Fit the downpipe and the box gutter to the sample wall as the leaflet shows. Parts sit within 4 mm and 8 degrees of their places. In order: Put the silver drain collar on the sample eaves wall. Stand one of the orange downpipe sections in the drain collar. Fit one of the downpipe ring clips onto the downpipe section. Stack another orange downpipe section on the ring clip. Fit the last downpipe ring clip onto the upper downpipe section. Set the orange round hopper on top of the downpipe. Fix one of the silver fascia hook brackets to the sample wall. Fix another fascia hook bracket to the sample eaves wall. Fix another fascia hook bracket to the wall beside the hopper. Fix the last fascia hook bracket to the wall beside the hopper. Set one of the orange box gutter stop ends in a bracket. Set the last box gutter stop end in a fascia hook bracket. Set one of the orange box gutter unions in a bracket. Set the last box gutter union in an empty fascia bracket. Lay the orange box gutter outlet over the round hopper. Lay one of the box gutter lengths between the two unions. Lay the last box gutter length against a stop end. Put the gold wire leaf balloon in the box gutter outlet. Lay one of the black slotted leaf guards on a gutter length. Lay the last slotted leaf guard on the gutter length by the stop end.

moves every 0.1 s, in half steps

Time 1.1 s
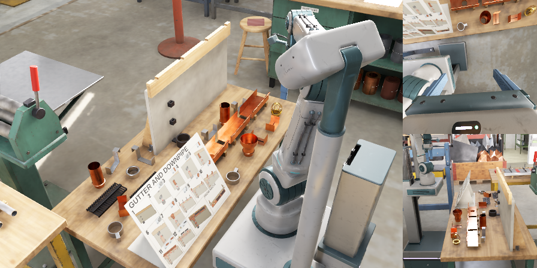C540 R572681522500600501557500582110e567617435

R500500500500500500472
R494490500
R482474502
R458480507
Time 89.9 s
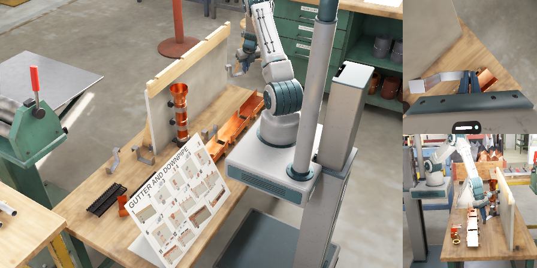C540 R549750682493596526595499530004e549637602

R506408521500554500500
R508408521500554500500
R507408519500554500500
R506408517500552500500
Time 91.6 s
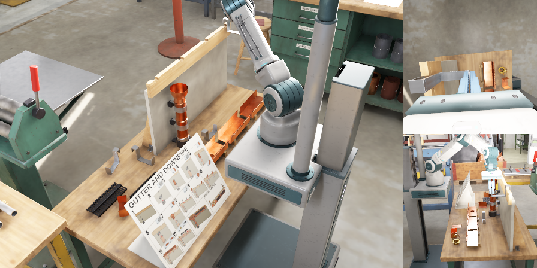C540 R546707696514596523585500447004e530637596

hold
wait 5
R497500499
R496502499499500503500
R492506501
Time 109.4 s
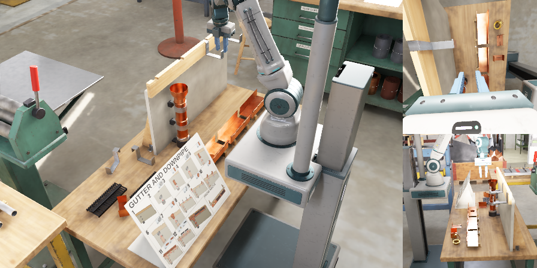C540 R518700635503599510585502448026e527607550

R461548406503500497500
R456550408503500497500
R454552410503500497500
R453554413
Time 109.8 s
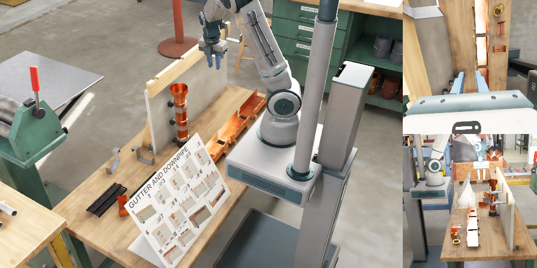C540 R508712614505599512586502448026e526605539

R449556414504498499500
R447556415504498499500
R448558417503498497500
R447558419503500497500
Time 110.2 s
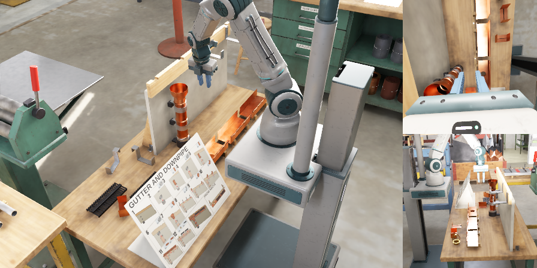C540 R497724598507599515586502449026e521606531

R443558421504500499500
R441558421504500499500
R439560422504498499500
R437562427503498497500
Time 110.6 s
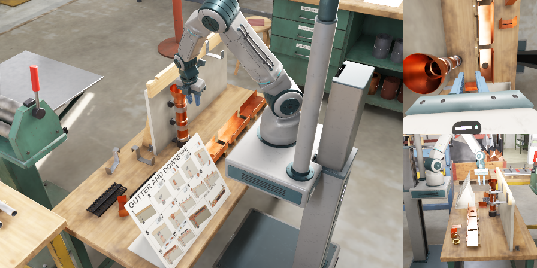C540 R487734584508598517586502449026e511612522

R436562430503498497500
R431562434504500499500
R429562439504500499500
R424562445504498499500
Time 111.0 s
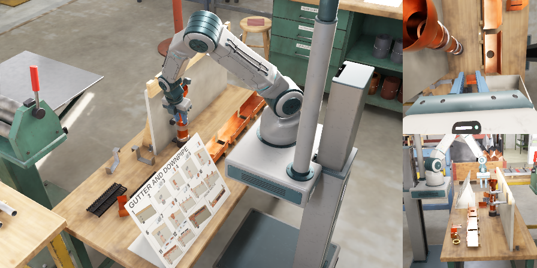C540 R473746570510597520587502450026e500623512

R420562455504498499500
R415564465
R411566477502500499500
R410568493502500499500
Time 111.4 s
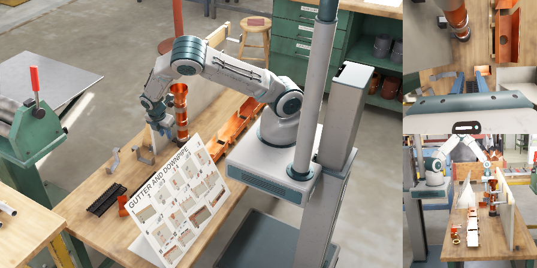C540 R453761563511597523587501451026e489638506

R412568504
R424568513
R442566517
R463558516500498500500
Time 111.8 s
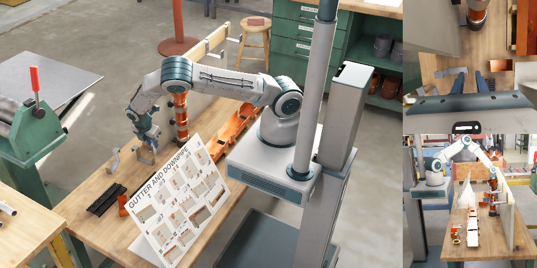C540 R439774565512597523587501451026e479655508

R480544509
R491528505
hold
R500502500
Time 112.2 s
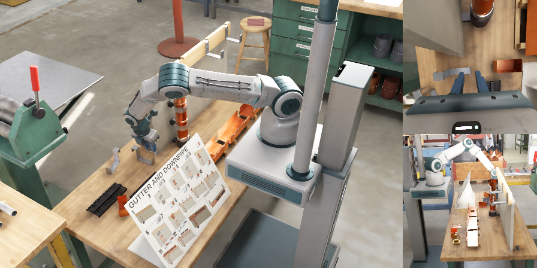C540 R437779566512596523587501452026e476662510

hold
hold
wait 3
R503500501
hold
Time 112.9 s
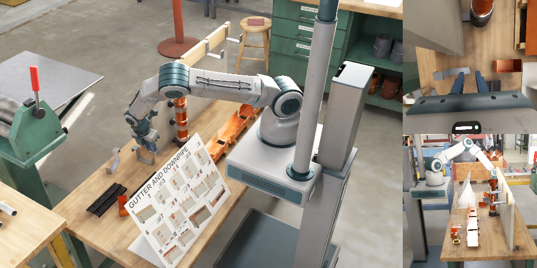C540 R437779566512597523587501452026e476661510

hold
hold
R500514500
R500530500
R501550502500502500500
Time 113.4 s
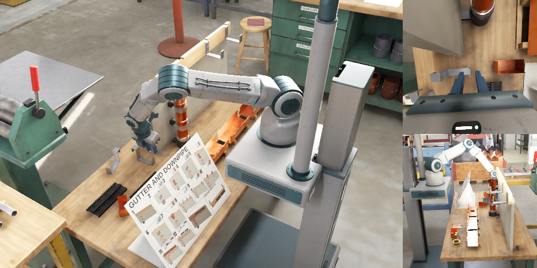C540 R437783566512597523587501452026e476663510

R500560500
R503562501
R500554500
R500542500
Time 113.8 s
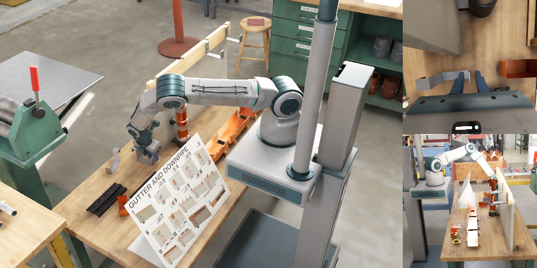C540 R438794566512596523587501451026e473672512

R500530500
R500516500
hold
hold
R500498500500500500474
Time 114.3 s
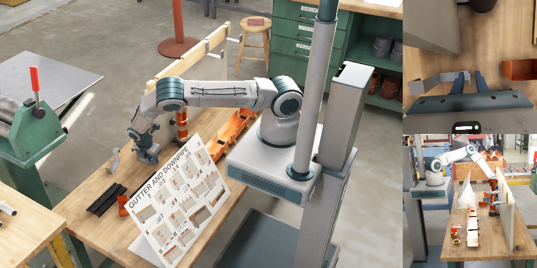C540 R437798566512597523587501451026e473676513

hold
R500500500
hold
R500498500
R500490500
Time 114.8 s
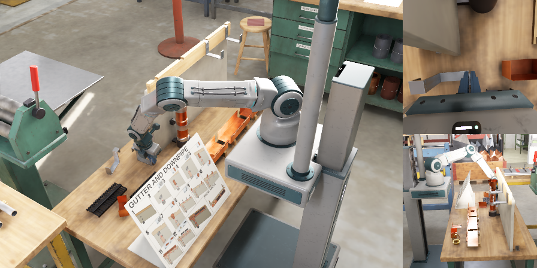C540 R437798566512597523587501451003e473675513

R500478500e504488488
R500466500e506478487
R500460500
R501462502
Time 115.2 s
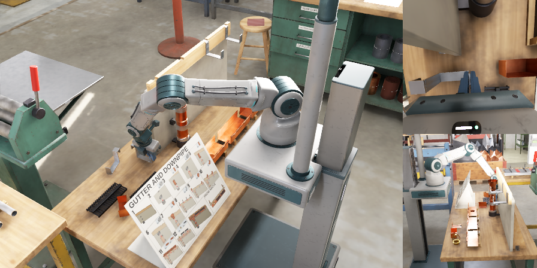C540 R437792566512597523587501451004e474672511

R501470502
R501482502
hold
R500498500
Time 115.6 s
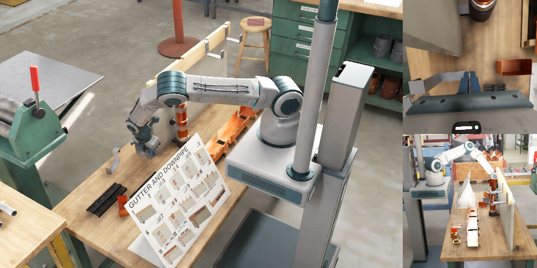C540 R437788566512597523587501451004e474668510

hold
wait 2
R506478498
R512456493
R529432485
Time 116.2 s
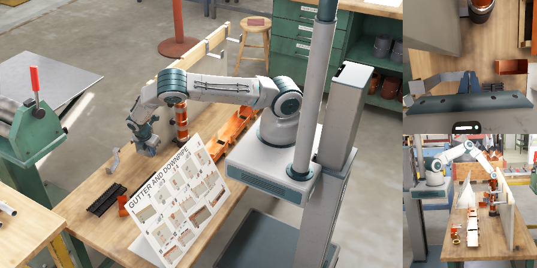C540 R438784565512597523587501451004e475665510

R546424475
R564418470
R576416468
R583416472
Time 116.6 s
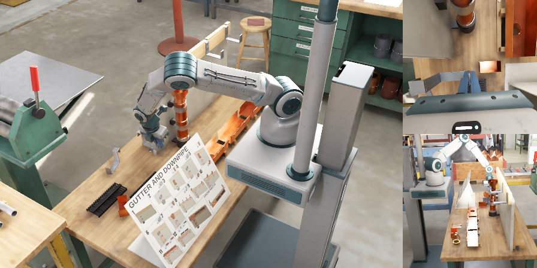C540 R450769560511597523587502451004e484647504

R587418475502502499500
R587418483
R588418489
R585416501
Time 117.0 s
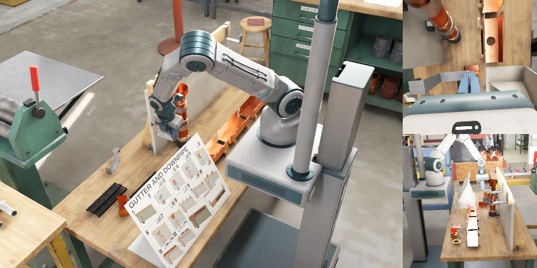C540 R467753556511597523587502450004e498629499

R584416510500502500500
R580414522
R577414531
R572414544
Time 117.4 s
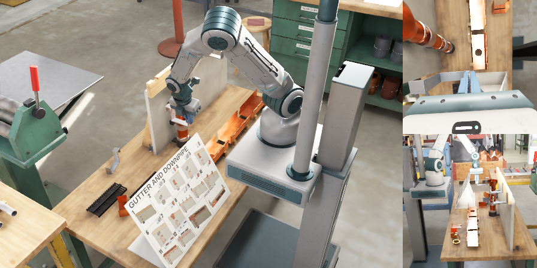C540 R484736559511597523586502449004e515614501

R568414552
R563414560
R558416566501502497500
R551418575
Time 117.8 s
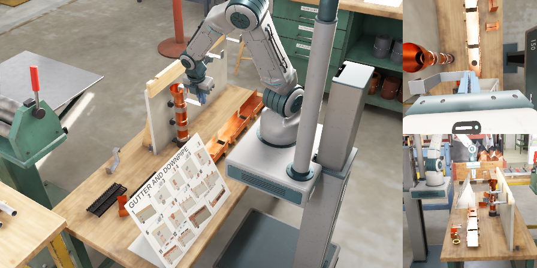C540 R497720570512597522586501449004e532603507

R545420582502502499500
R539424588
R534428592
R519434599
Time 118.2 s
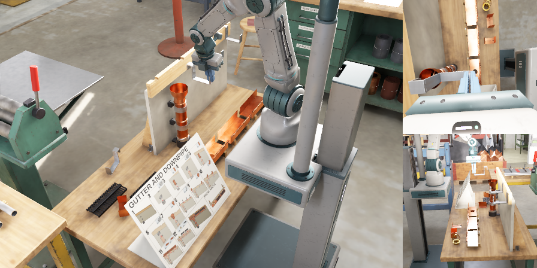C540 R506705586512597522585501448004e543598516

R504446603500502500500e472504534
R482472596e418522521
R461498587e394536520
R449522570e403538531
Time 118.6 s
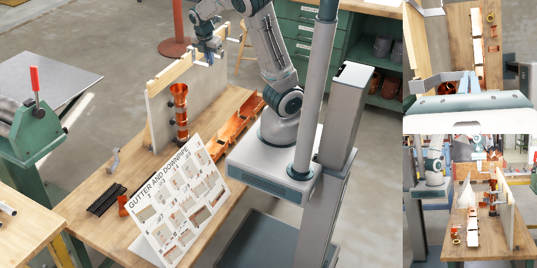C540 R504698605513597522585501447004e531602522

R450538555e421536540
R458544537e438530533
R470540522e455526523
R480526509e474516512
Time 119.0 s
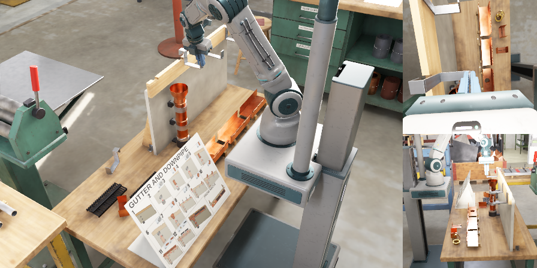C540 R495706614513597522585501447004e517608529

Re491506503
R498500501
hold
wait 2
R500500500
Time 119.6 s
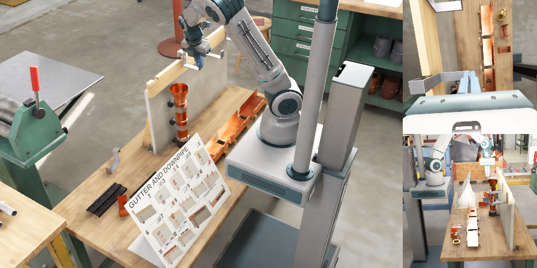C540 R494707614512597522585501447004e516609529

R496504501
R494506500499500503500
R492508501497500503500
R494508500497500503500
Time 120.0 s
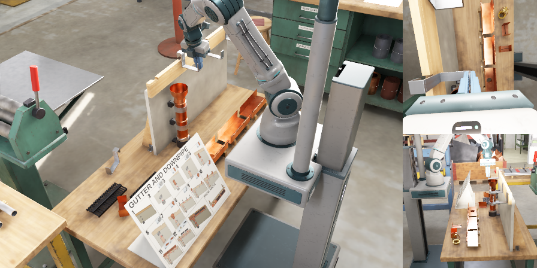C540 R493708615512597521585502447004e515610530

R494508502497500503500
R496506501497500503500
R497506499497500503500
R497508497495500504500
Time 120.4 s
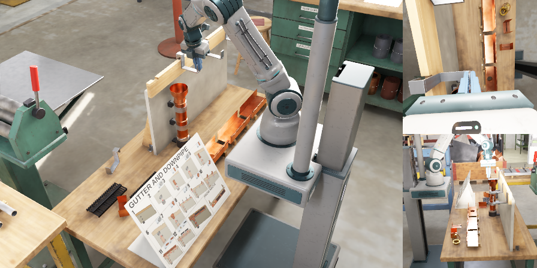C540 R492710615510598519585502447004e515610532

R499510496495500504500
R499510498495500504500
R499510498495500504500
R499508498495500504500
